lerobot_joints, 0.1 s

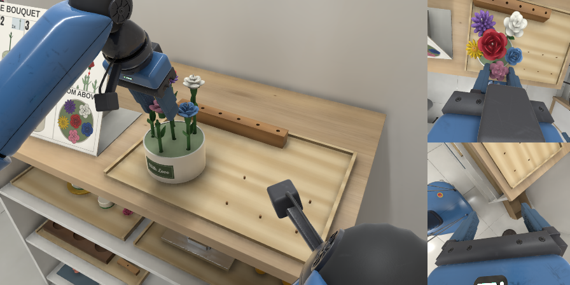R joints 8 -32 136 15 -79 104, 331 -196 985, 44 19 -88, 84 -42 34, 94. L joints -13 2 119 -6 -98 12, 499 144 1031, 40 1 -92, 3 -100 0, 39. Torso joints 804. Base. Camera 90 -211 1375, 67 40 -62, 51 -86 -1
{"right_j1.pos": 8.4, "right_j2.pos": -32.5, "right_j3.pos": 136.0, "right_j4.pos": 14.9, "right_j5.pos": -78.7, "right_j6.pos": 104.5, "right_grip.pos": 100, "left_j1.pos": -12.7, "left_j2.pos": 1.6, "left_j3.pos": 119.1, "left_j4.pos": -5.7, "left_j5.pos": -98.0, "left_j6.pos": 12.4, "left_grip.pos": 41, "t1.pos": 803.8, "forward.pos": 0.0, "left.pos": 0.0, "turn_left.pos": 0.0}

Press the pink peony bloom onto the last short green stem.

{"right_j1.pos": 8.4, "right_j2.pos": -32.6, "right_j3.pos": 136.1, "right_j4.pos": 14.9, "right_j5.pos": -78.6, "right_j6.pos": 104.5, "right_grip.pos": 100, "left_j1.pos": -11.6, "left_j2.pos": 0.7, "left_j3.pos": 119.6, "left_j4.pos": -5.4, "left_j5.pos": -97.0, "left_j6.pos": 11.5, "left_grip.pos": 1, "t1.pos": 803.8, "forward.pos": 0.1, "left.pos": 0.0, "turn_left.pos": 0.0}
